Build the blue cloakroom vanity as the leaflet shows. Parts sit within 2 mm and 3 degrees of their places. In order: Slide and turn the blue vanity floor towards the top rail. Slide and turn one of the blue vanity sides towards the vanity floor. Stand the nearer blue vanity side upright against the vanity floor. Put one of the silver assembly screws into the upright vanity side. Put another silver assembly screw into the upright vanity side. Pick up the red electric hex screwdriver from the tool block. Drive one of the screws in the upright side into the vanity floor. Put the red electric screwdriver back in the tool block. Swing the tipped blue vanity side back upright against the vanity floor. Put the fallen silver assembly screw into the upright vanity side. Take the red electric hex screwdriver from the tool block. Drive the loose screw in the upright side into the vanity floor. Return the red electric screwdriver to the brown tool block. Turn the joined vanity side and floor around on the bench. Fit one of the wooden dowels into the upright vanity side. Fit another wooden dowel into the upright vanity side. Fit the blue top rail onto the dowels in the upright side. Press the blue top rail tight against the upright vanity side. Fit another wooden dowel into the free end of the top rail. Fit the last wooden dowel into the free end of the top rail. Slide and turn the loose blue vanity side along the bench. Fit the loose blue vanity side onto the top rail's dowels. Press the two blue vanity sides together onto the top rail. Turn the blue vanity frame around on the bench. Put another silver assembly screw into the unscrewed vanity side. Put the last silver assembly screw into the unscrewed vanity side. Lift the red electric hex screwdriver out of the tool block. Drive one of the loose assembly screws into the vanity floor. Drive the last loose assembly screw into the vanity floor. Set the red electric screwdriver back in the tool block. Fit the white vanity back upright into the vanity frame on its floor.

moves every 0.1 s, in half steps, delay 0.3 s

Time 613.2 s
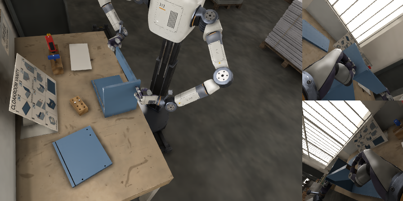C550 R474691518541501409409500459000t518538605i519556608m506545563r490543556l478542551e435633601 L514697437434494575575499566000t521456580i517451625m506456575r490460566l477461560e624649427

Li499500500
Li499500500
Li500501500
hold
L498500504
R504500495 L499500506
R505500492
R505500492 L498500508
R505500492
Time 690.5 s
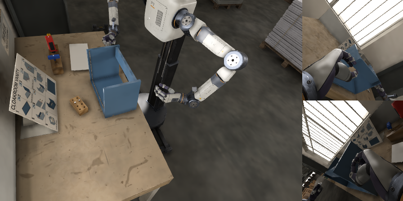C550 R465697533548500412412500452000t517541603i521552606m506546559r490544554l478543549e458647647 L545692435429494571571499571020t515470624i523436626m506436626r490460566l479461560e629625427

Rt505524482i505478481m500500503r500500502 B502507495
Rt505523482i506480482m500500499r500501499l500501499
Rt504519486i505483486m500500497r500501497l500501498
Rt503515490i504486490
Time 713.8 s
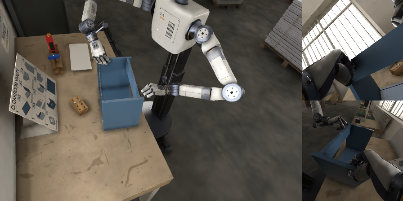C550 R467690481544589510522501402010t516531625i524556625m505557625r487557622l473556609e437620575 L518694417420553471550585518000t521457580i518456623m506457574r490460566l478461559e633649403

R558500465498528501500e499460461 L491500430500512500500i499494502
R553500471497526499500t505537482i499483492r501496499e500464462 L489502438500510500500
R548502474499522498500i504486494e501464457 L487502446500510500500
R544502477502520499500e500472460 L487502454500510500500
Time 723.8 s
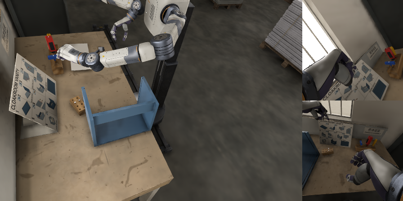C550 R478673520502589455400500495040t515519624i521574625m504574625r487575622l473577610e437635590 L414664447442575532571565474000t521456580i518452624m506457574r490460566l478461559e534616427

R499554498e501552502 L499556498e500552500
R498544501e501542502 L498544501e500544500
R499536503e500536500 L501534502e500536500
R501526502e499530498 L501524502e503530501
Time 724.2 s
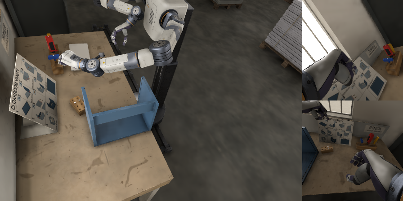C550 R479683519502589455400500495040t515519624i521574625m504574625r487575622l473577610e437645590 L414675446442575532571565474000t521456580i518452624m506457574r490460566l478461559e534626427

hold
hold
hold
hold
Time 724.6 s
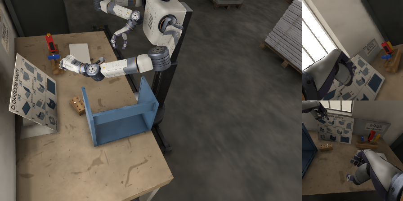C550 R479689520502589455400500495040t515519624i521574625m504574625r487575622l473577610e436651590 L414680447442575532571565475000t521456580i518452624m506457574r490460566l478461559e534632427

hold
L500502500
Lt500499505i499494502
Lt498505524i497476504
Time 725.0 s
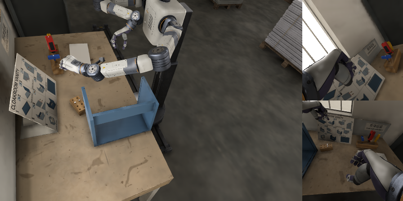C550 R479688520502589455400500495040t515519624i521574625m504574625r487575622l473577610e436651590 L414680447442575532571565474000t521456580i518452624m506457574r490460566l478461559e534632427

Lt496526541i497457503l501500500
Lt495550536i499451498
Lt496547518i500463495
Lt498532501
hold
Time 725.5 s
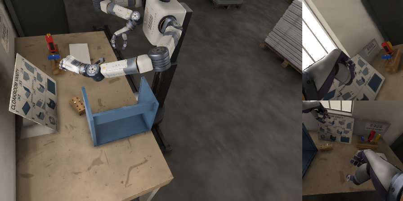C550 R479689520502589455400500495040t515519624i521574625m504574625r487575622l473577610e436651590 L414680447442575532571565474015t518470615i515422629m506457574r490460566l478461559e534632427

hold
hold
Rt509505501i500509501m500503501
Rt535522496i501524499m500516503r500509501l499502499
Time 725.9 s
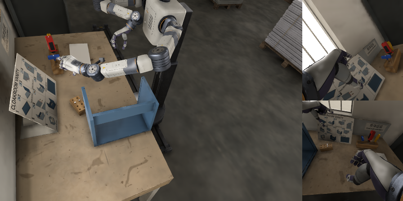C550 R479689520502589455400500495040t515519624i521574625m504574625r487575622l473577610e436651590 L414680447442575532571565474071t515512623i515394624m506457574r490460566l478461559e534632427

Rt551543481i504552486m500549498r499527500l495514497
Rt542559464i505552477m501567483r497549491l492527492
Rt508563456i504540475r496555478l490534484
Rt487545467i502519484m501528480r497539477l493527483
Rt489518486i501506494m500508493r499511492
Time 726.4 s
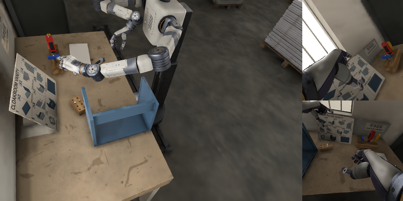C550 R479689520502589455400500495048t561549615i524615619m503610627r486594623l470586608e436651590 L414680447442575532571565474072t515512623i515394624m506457574r490460566l478461559e534632427

Rt494503499i498493507m500498501r500501499l499508493
Rt498489509i492467524m499466519r501482512l499500500
Rt490475513i491435528m500418510r503438514l503468515
Rt479462509i494426517m501408474r506408484l512430504
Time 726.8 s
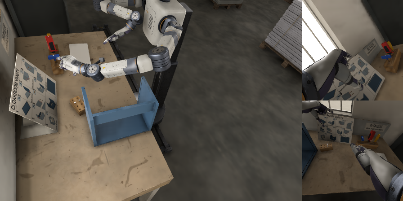C550 R479689520502589455400500495029t560601576i527641599m504649606r483639604l461618590e436651590 L414680447442575532571565474072t515512623i515394624m506457574r490460566l478461559e534632427

Rt468456496i498444503m502436449r506426451l516427473
Rr504467451l509456459
Rt486482494l506488472
Rt494494497i500498499r500500493l503499490
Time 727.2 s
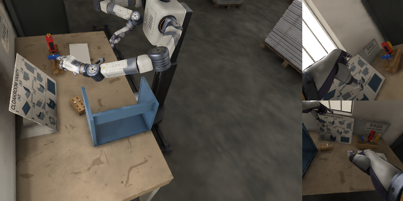C550 R479689520502589455400500495000t542571589i517569629m505554603r488555605l471565601e436651590 L414680447442575532571565474072t515512623i515394624m506457574r490460566l478461559e534632427

R499502498t498498498i500497499l502500495 L500502500t500497501i500503501
R490512492498494501500t498498499i500496499m500500499l501501496 L505526504498494501500t500489501i500511501
R479528485496486500500i500497499 L514556510498484504500i500511501
R462548474493476500500i500497499 L514586508495476496500t500489499i500513496
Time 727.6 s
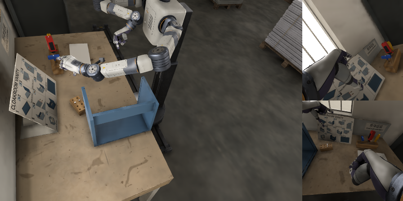C550 R479689520502589455400500495000t523546581i517552626m506543575r490540567l477538563e436651590 L414680447442575532571565474071t515512623i515394624m506457574r490460566l478461559e534632427

R448562467491466501500 L508600497494470487500t500491495i500513488
R436564467490462506500e490512589 L498600489493470478500t500488489i501514483
R431556473490462511500e493504583 L495598484493470471500t500488484i501511487
R432546479491462515500e497498573 L493590481492474469500t500489487i501510494
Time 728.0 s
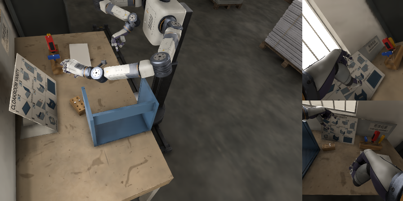C550 R474695516507588453401499484000t522544580i517546624m506544574r490540566l478539560e435653601 L416692447440577523575564481049t515498624i515411623m506457574r490460566l478461559e538644425

R438538487492464517500e500500567 L496588479492476469500t501488493i501510499
R447534498492466521500e502498556 L499584479493478467500t501490497i501510500
R458534505494468525500 L507586481495478465500t502489499i501505500
R475536513498470527500 L518582484495482463500t500496500i500501500e461498513
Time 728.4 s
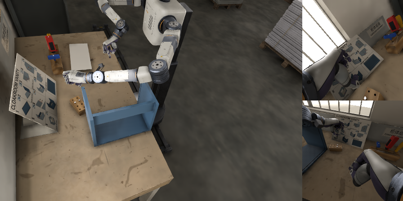C550 R461706510513586451409490459000t521544580i517546624m506544574r490540566l478539560e434654616 L416712443453588509588548495026t516483608i517427608m506457574r490460566l478461559e535652427

R493542519499472529500 L532586487497486462500t500499498i501506497m500500498r500500499l501500499e465494513
R514548522500474531500 L533570489499492468500t500501500i500502500m500499500r500501500l501500500e467488511
R528556525503476531500 L529554493498494475500t501499501m500500501r500500501
R543562527504476533500 L519530497500496486500t501498501r500500501
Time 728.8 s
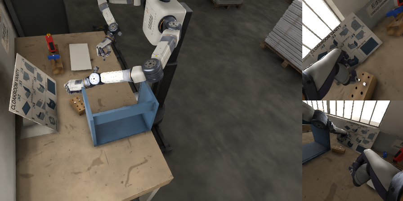C550 R453713512509587451424475441000t521544580i517546624m506544574r490540566l478539560e435655623 L419730440475597500597525506012t517472606i517434608m506457574r490460566l478461559e527652430

R551566529505476535500e513548501 Lt500493497i501507497m500500499r500499498l500499499
R560570531505478535500e515552493 Lt500499500i500500501m499500500r500500499l500500501
R564570530505478535500e517554489 Li500498501m500500501l500500501
R558562525505482527500e517550489 Lt500502501m500500501r500500501l500500501
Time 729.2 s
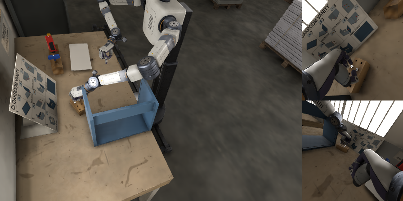C550 R459725517497589454442461428000t521544580i517546624m506544574r490540566l478539560e437664625 L425739438490599499599510510010t518471607i518436608m506457574r490460566l479461559e524651431

R545548519504486521500e514538491
R526528512503492512500
hold
hold
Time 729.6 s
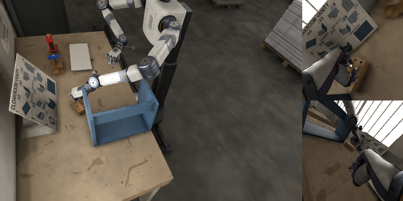C550 R470738522484589456462454420000t521544580i517546624m506544574r490540566l478539560e440673623 L425739438490600499599510510009t518470606i518436608m506457575r490460566l479461560e524651431

hold
hold
hold
R499500498 L501502497
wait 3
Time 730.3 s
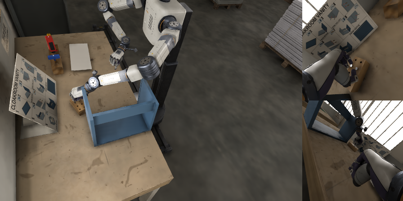C550 R473740524482588457466453418000t521544580i517546624m506543574r490540566l478539560e441674623 L425739438490599499599510510009t518470606i518436608m506457575r490459566l478461560e524651431

L499512503499500498500
L499524503
L499530503
L498524501
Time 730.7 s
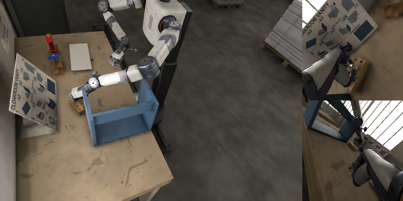C550 R472740523482588457466453418000t521544580i517546624m506544574r490540566l478539560e441674623 L425740438490600499599510510009t518470606i518436608m506457575r490459566l478461560e523652431

L498522501500502500500
L498518501
L500512500
Lt500500501
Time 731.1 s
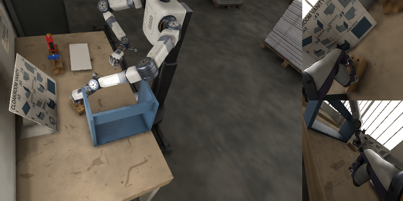C550 R472740523482588457466453418000t521544580i517546624m506544574r490540566l478539560e441674623 L425745439491600499599509509009t518470606i518436608m506457575r490459566l478461560e522655432

hold
hold
Lt500496502i500505500
Lt500496501
Li500505500
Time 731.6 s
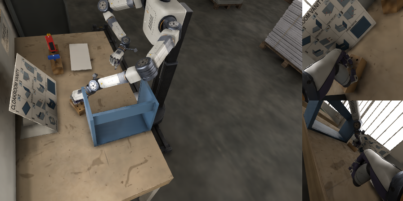C550 R473740524482588457466453418000t521544580i517546624m506544574r490540566l478539560e441674623 L425746439491600499599509509008t517470605i518436608m506457575r490459566l478461560e521655433

Li501506500
Lt501499501
Lt500502501i500501500
Lt500501499i500502498m500500499r500500499l500500499
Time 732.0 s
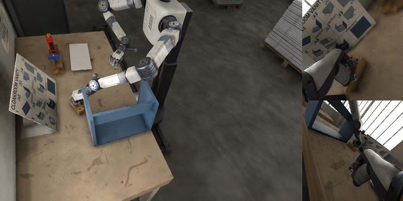C550 R473740524482588457466453418000t521544580i517546624m506544574r490540566l478539560e441674623 L424746439491600499599509509002t517466605i518441608m506457574r490459566l478461560e521655433

Lt501498499i501504497m500500497r500500497l501500497
Lt501497499i501505497
Lt501497500m500500497r500500497l501499497
Lt501497500i501504499m500500497r500500497l501500497
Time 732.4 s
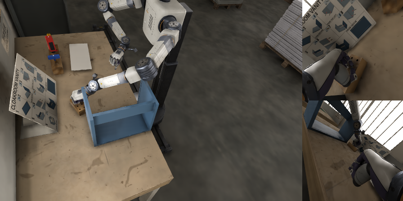C550 R472740524482588457466453418000t521544580i517546624m506544574r490540566l478539560e441674623 L424746439491600499599509509000t517465604i519443607m506457573r490459565l479461559e521656433

Lm500500497l500500498
Li501504499m500500497r500500497l500500498
Lt501497500m500500497l500500498
L502502499i500505499m500500497r500499497l500499498
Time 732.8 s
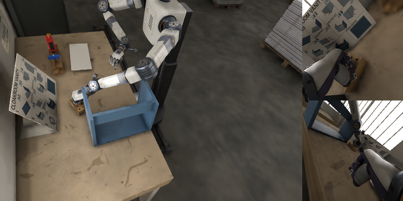C550 R472740523482588457466453418000t521544580i517546624m506544574r490540566l478539560e441674623 L424746439491600499599509509000t517463604i519445607m506457569r490460561l479460555e521656433

L502500499m500500497l500499498
L502496499
L502492499t501496499m500499498r500499498l500499498
L500484500t500497499i500503499l500499499
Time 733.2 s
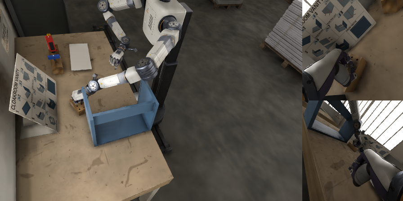C550 R472740523482588457466453418000t521544580i517546624m506544574r490540566l478539560e441674623 L424746438491600499599509509000t517463605i519446608m506456565r490459558l478460553e521655433

L500476500t500498499i500501499m500499500r499499500
L500470500m500500502r499500502l501501502
L500466500m500500503r500500503
L500464500t500499499l501501502e501472494
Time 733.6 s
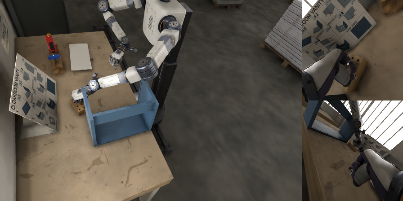C550 R472740523482588457466453418000t521544580i517546624m506544574r490540566l478539560e441674623 L425744438491600499599509509000t518464606i519446608m506455564r490458556l478458551e522654432

L500460500
L500456500
L500454500
L500460500t500498500i500503499m500501501r500500501l500500501
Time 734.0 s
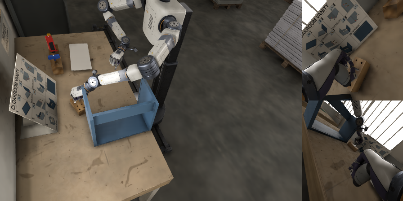C550 R472740523482588457466453418000t521544580i517546624m506544574r490540566l478539560e441674623 L424736438491600499599509509000t517464605i519445608m506456566r490458559l479460554e524649431

L501470502
hold
hold
L498500501
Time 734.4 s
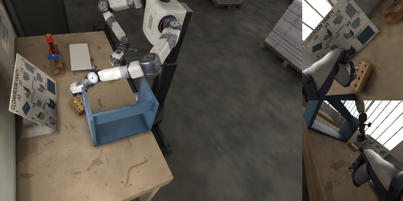C550 R472740523482588457466453418000t521544580i517546624m506543574r490540566l478539560e441674623 L425728438491600499599509509000t517464606i519446608m506456567r490458560l479460554e526645429

hold
hold
L515486509499498506500
L533468522499498513500
L556446536498498523500
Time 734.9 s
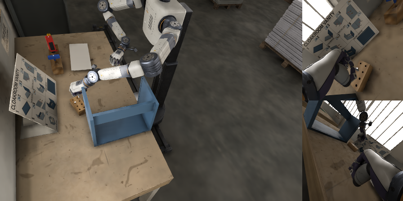C550 R472740523482588457466453418000t521544580i517546624m506544574r490540566l478539560e441674623 L425728439491600499599509509000t517464606i519446608m506457567r490458560l479460555e526644429

L571434545496498531500
L583428549494496535500t500497499
L586432550494496535500r500500499
L589440550495494536500t501496498i501503498m500499499l500500499
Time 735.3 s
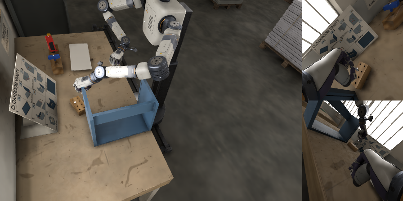C550 R472740523482588457466453418000t521544580i517546624m506543574r490540566l478539560e441674623 L434718445477597497597523510000t517464606i519446608m506457567r490458560l479460555e542647425

L593450550495494536500i501504498m500499498r499500498l500499498e602504504
L601464547493494538500t501496498m500499498r499499498e598498509
L606478544491494539500t501495497i501505497m500499497r500499498l500499498e586492512
L610500539491492539500r500499498
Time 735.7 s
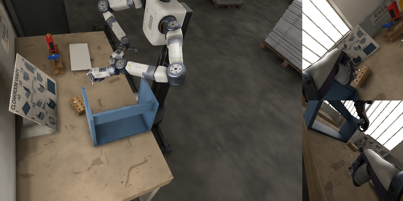C550 R472740523482588457466453418000t521544580i517546624m506544574r490540566l478539560e441674623 L451705454454588491587547512000t518463606i519446608m506456566r490458559l478459554e565650423

L611516536491492539500t500495498
L609536533491492539500l500500499
L605550531490492537500
L600564527491492534500
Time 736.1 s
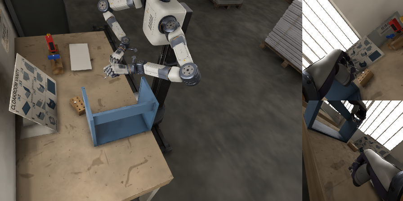C550 R472740523482588457466453418000t521544580i517546624m506544574r490540566l478539560e441674623 L472702462433572483571569513000t518463605i519446608m506455563r490457557l478458552e580649426

L600576527490492533500
L594584525488492534500
L591590528488492534500e458608524
L586592528488492534500e470616538
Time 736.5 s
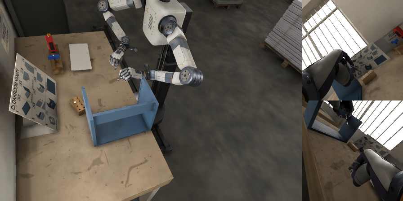C550 R472740523482588457466453418000t521544580i517546624m506544574r490540566l478539560e441674623 L491712467418552475550586512000t517463605i519446608m506455563r490457556l478458551e579658427

L580596530488492534500e492620555
L573592529489492531500e515616569
L566586529489492528500e530604578
L559578529489494528500e558592591
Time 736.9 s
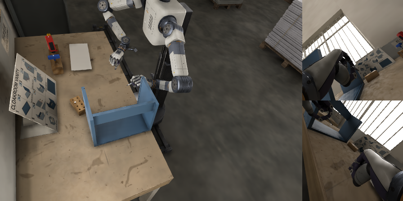C550 R472740523482588457466453418000t521544580i517546624m506544574r490540566l478539560e441674623 L508728472409528468527596507000t517463605i519446608m506455563r490457556l478458551e575680434

L553574531491494527500i500504499r500500499e579582609
L550570527490494525500t501498499i500502500r500500501e586574628
L546562523491494523500m500501502r500501502l501501502e577564636
L539554520493496519500m500501503r500501503e562554638
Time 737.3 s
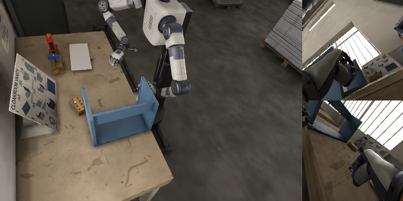C550 R472740523482588457466453418000t521544580i517546624m506543574r490540566l478539560e441674623 L520743477407506464506600502000t517463606i519446608m506455563r490457556l478458551e585699452

L527536513496496512500m500501503l501501502e537534602
L512518504m500500502l501500502e516514551
L501504497
hold
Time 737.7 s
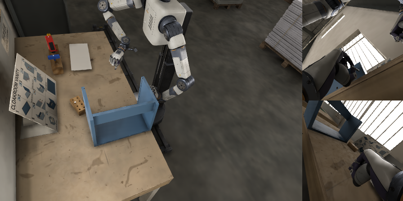C550 R472740524482588457466453418000t521544580i517546624m506543574r490540566l478539560e441674623 L528753482408492461492600497000t518463606i519445609m506456566r490458559l478460553e597710477

hold
hold
hold
B500504500
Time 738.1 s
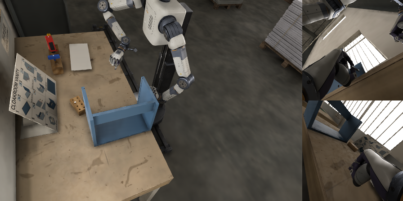C550 R472740523482588457466453418000t521544580i517546624m506544574r490540566l478539560e441674623 L529754481409491461492600497000t518463606i519445609m506456567r490458559l479459554e598710479

B499513500
B499526500
B499539500
B498550500
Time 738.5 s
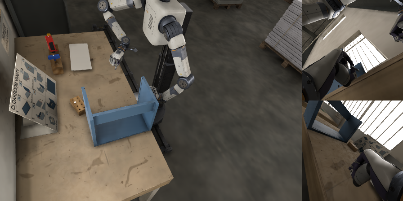C550 R473740522482588456466453419000t521544580i517546624m506543574r490540566l478539560e441674621 L529754480409491460492600496000t518463606i519445609m506456567r490458559l479459554e599710477

B498557500
B498563500
B497566500
B497567500
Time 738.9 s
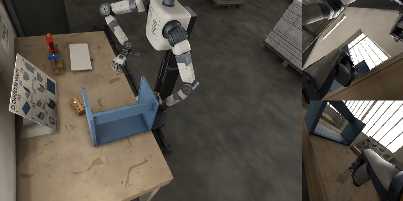C550 R481740504482588457466453418000t521544580i517546624m506544574r490540566l478539560e449674603 L537754462409491460492600496000t518463606i519445609m506456567r490458559l479459554e606710459

B498564500
B498560500
B498552500
B499544500
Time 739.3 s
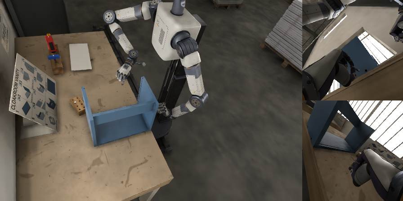C550 R492740478482588457466453418000t521544580i517546624m506544574r490540566l478539560e460674578 L548754436409491460492600497000t518463606i519445609m506456567r490458559l479459554e618710434

B499533500
B499521500
B500509500
hold
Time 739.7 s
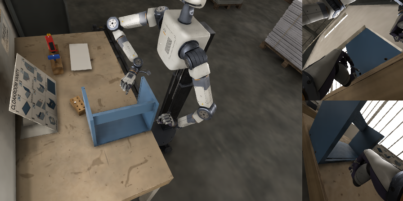C550 R500740460482589457466453418000t521544580i517546624m506543574r490540566l478539560e468674560 L556754418409491461492600497000t518463606i519445609m506456567r490458559l479459554e625710416

hold
hold
hold
hold
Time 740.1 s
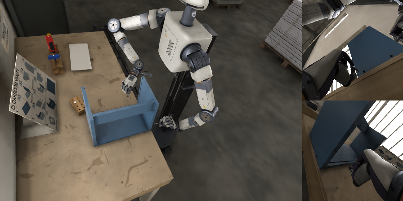C550 R500740459482588457466453418000t521544580i517546624m506544574r490540566l478539560e469674558 L557754417409491461492600496000t518463606i519445609m506456567r490458559l479459554e626710414

L488500496t499498499i500503498m500500501r500500501
L475498494
L469498492
L471500492
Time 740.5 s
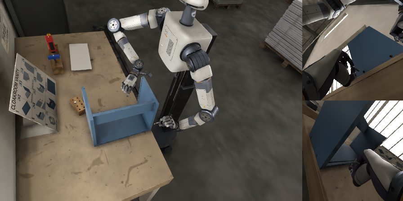C550 R501740458482588457466453418000t521544580i517546624m506544574r490540566l478539560e469674558 L556754416409491460492600497000t518463606i519445609m506456567r490458560l479459554e626710414

L482500495
hold
hold
hold
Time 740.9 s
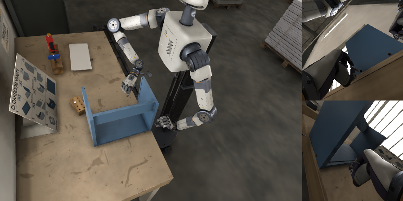C550 R501740458482588457466453418000t521544580i517546624m506543574r490540566l478539560e469674558 L551754415409491460492600496000t517463606i519446608m506456567r490458560l479459554e623711413

hold
L494500499500502500500
L492500498498504501500
L489498498499506503500
L490498499499506503500
